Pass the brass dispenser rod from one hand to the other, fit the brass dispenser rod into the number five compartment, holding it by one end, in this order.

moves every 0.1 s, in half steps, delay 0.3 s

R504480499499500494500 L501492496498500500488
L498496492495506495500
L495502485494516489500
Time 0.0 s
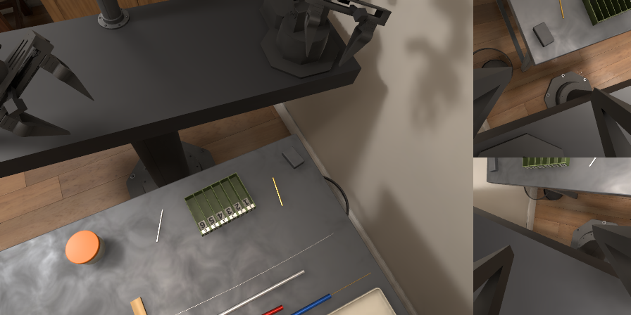C565 R437608321553585501441537429066 L544614358479586453403487520066

L489508476490530478500
L484518469488542470500
L481524463485552462500
L479528457483560456500
L481530455485564454500
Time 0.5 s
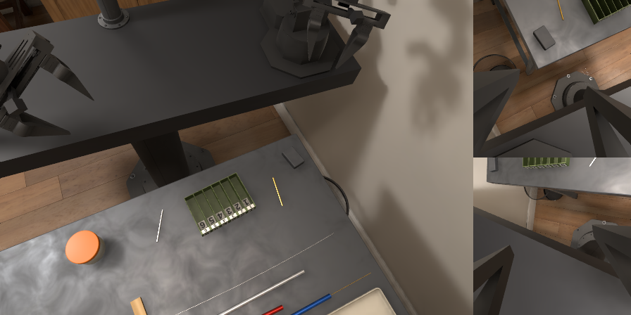C565 R437608321553585501441537429066 L543615356481586452404495529054

L481532455485564452500
L479534455487564452500
L477532456487564452500
L475532454488566451500
L476532452490566451500
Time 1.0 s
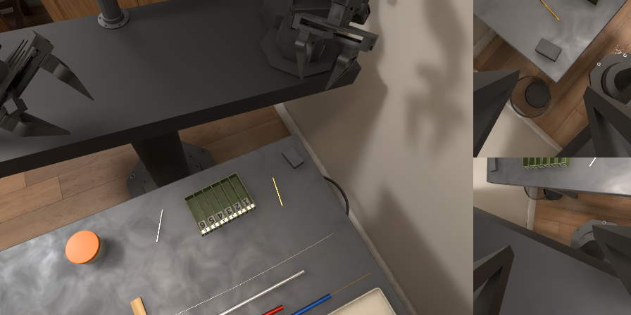C565 R437608321553585501441537429066 L540621348487586451428525564054

L476532450492566451500
L476530450493566453500
L473524446491566453500
L473522444491566453500
L470522443493566453500
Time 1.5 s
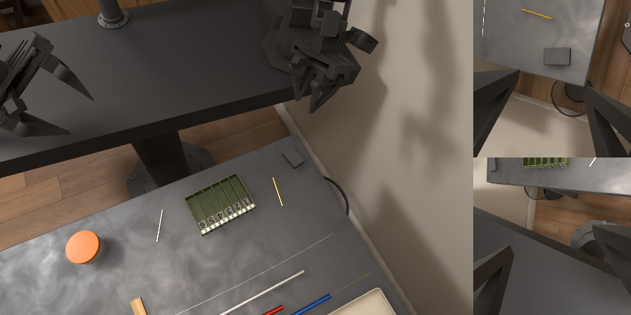C565 R437608321553585501441537429066 L536630340494587452475546585054

L470522443495568452500
L470522441495568452500
L470522439497568454500
L468522439497568454500
L468522439499568453500
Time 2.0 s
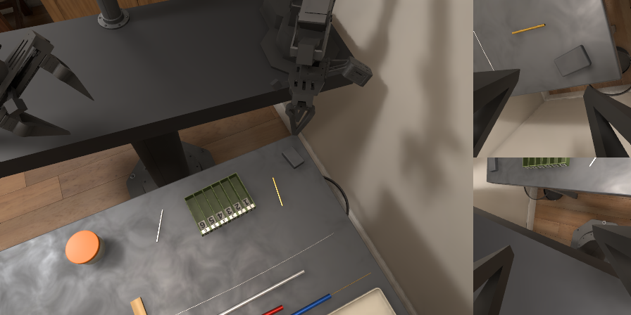C565 R437608321553585501441537429066 L532637332500587452525547585054

L468522441501568453500
L470522441501568455500
L471522445502564459500
L472520450503558463500
L474514458502548469500
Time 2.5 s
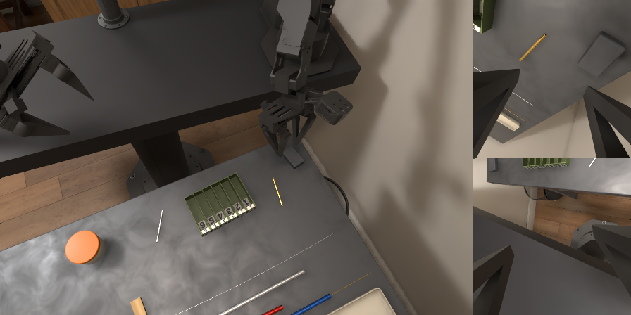C565 R437608321553585501441537429066 L527644323507587452574528561054

L477508466501540475500
L482502473501528484500
L486496480498516490500
hold
hold
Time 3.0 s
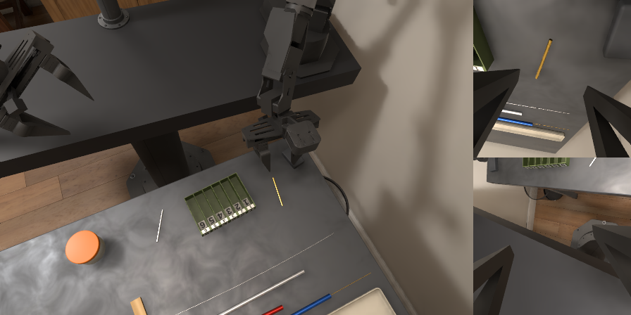C565 R437608321553585501441537429066 L523650315511587453596502527054

L492490489
L496506491
L498526492494500503482
L498540492495502505500
L500544490494504503483
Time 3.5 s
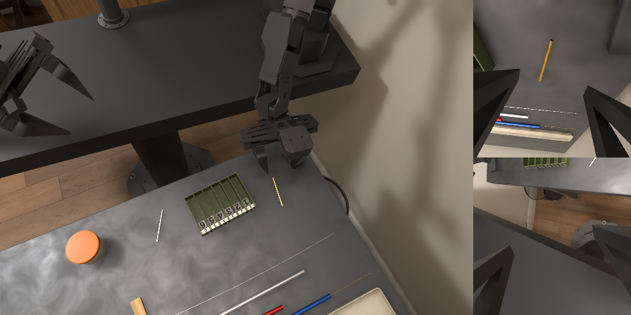C565 R437608321553585501441537429066 L522651314512587453597499523054

L502540487494504503500
L500536488494504503500
L500532490
L499528494
L501522496
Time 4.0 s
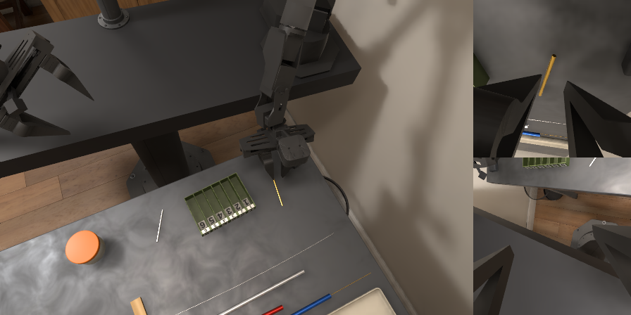C565 R437608321553585501441537429066 L522659313510586450597502522020

L502516498
hold
hold
L504508497502500500479
hold
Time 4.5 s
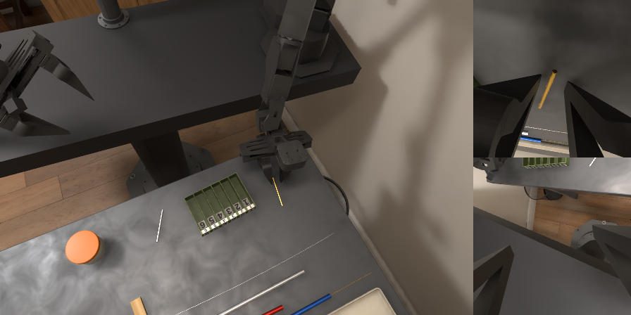C565 R437608321553585501441537429066 L521664312509585449598503521020

L493506497500502502500
hold
hold
hold
hold
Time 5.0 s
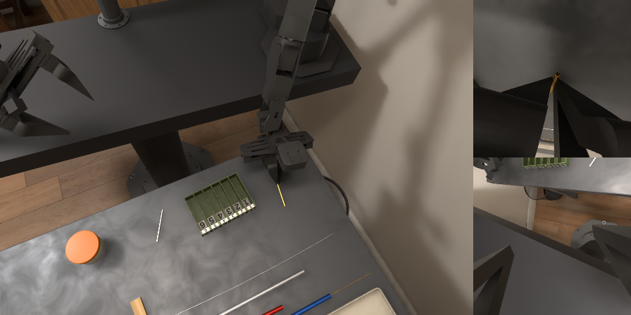C565 R437608321553585501441537429066 L522664312509585448598502521002

hold
R504480499499500494486 L491486496500500502500
L486462491498500500500
L481430485496500501500
L471402479492502502500
L457396466492518502500
L443408456493538497500
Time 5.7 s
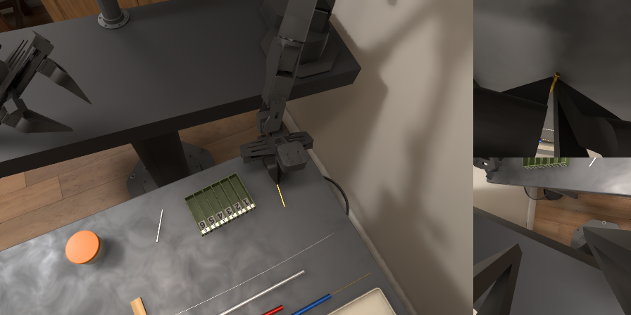C565 R437608321553585501441537429052 L522663312509586449598501520002

L434428452493556493500
R506482499 L427444449490566490500
R513488491497500494500 L425454447489572488500
R521496482493498493500 L423462448489574484500
R529504470488496492500 L421470450493572483500
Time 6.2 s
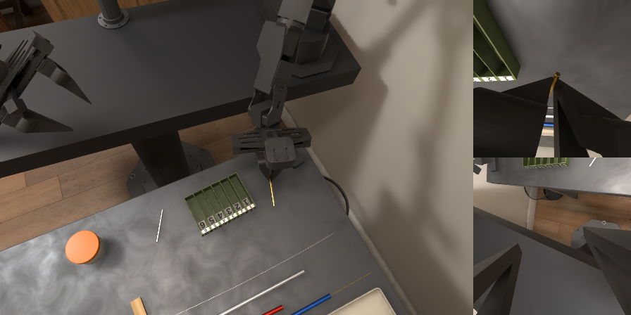C565 R437608321553585501441537429052 L516651308504586449600496502002

R537506458484494493500 L422472454495570483500
R546510444482496491500 L424474456497568484500
R553514437480494492500 L430474456501568485500
R556520432478494490500 L435474460504568487500
R558520432476494492500 L437474461506570491500
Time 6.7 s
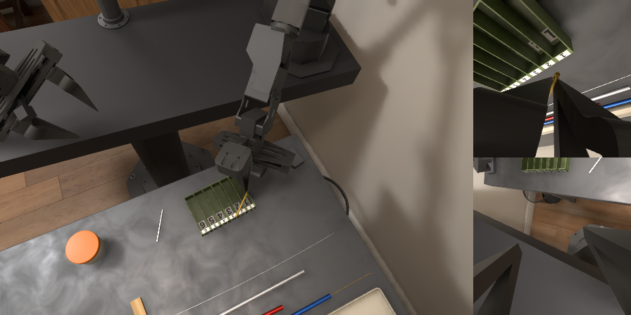C565 R439612318553585498443534426052 L502647300489585448585482451002

R558520434474494493500 L443472460507572497500
R557518436474494493500 L447472459508572500500
R553516439476494492500 L453470458507574507500
R549512439478494494500 L454468460504574511500
R545508440478496494500 L454468462503574516500
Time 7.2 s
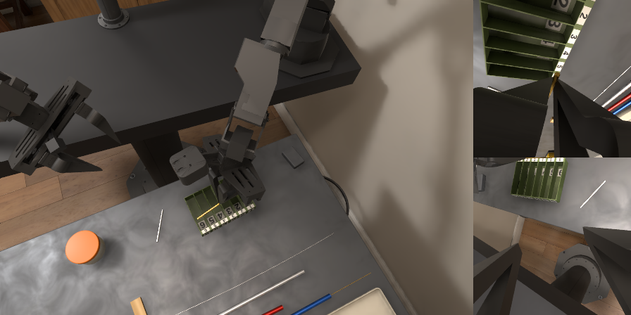C565 R447619308554584490446526420052 L491645295476589460550476417002

R544504443480496494500 L456468464500574520500
R541500447482498493500 L459470465498570523500
R536496452485498495500 L463472468495564525500
R531492459487498494500 L470472473494554524500
R526488466489498496500 L475472478492546522500
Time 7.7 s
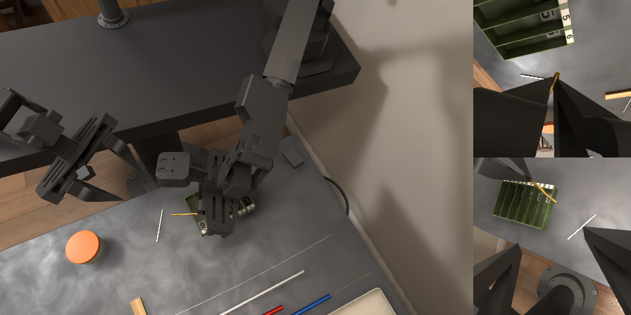C565 R456627297555581480450513414052 L481644289456589487494482402002

R522484475 L480472481492536520500
L484472483493528518500
L489474484494518513500
hold
hold
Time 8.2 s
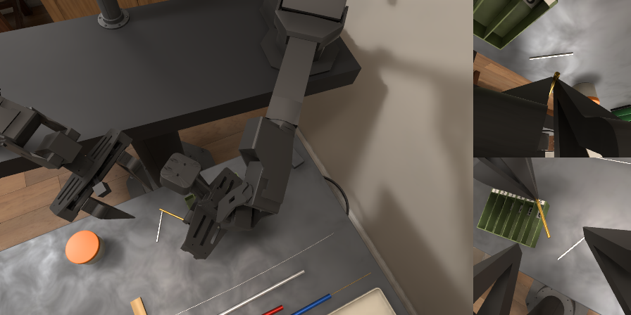C565 R460630291554580476451507413052 L475643286444583505461479410002

R508474488
R508478490 L500476490
R512492498
R516508507
R523520512497500493500
